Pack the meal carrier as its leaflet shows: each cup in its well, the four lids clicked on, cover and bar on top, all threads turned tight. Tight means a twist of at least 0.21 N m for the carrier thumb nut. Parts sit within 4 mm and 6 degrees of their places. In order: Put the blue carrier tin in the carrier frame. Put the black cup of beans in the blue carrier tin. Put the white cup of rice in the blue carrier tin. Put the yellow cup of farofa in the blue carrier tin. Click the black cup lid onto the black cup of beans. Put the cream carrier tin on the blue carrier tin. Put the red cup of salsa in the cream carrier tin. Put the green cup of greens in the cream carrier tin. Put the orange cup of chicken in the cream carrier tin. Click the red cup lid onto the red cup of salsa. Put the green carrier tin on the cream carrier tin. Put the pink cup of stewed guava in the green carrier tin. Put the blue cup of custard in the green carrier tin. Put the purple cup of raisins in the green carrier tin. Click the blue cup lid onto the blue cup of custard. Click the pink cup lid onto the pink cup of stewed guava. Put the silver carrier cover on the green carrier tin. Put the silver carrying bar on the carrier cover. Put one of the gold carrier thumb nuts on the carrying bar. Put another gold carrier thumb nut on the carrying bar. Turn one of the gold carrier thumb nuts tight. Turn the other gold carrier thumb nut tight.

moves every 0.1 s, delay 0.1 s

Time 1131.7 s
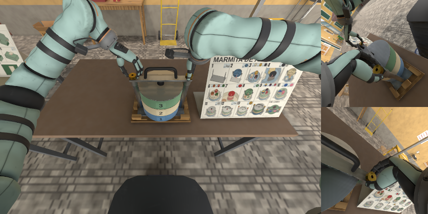C555 R526573337500600500522500598028t513519605i518560606m504559605e593536294 L470573337500600500400500502027t513480605i518440606m504440606e402562294 E500543

R501499498500463500500 L500499498500451499500e483494490
R501499499500463501500 L500498498500454499500i500498500
R500499500500463501500i500500499m500501500 L501498499500457500500
R500499499500463501500i500499499 L501498499500460500500
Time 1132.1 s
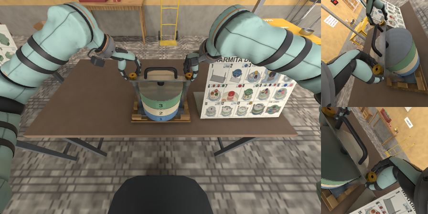C555 R526573338501600500465500594034t513516604i518564606m504561605e602548290 L470573337500600499425500434034t513484605i517437606m504438606e394558290 E500543

R500499499499463501500e500522499 L500498499500461499500e507482505
R500499499500461500500 L500498499500462500500
R500499499500458500500 L500499499500462500500
R500499499500455500500 L500499498500461500500
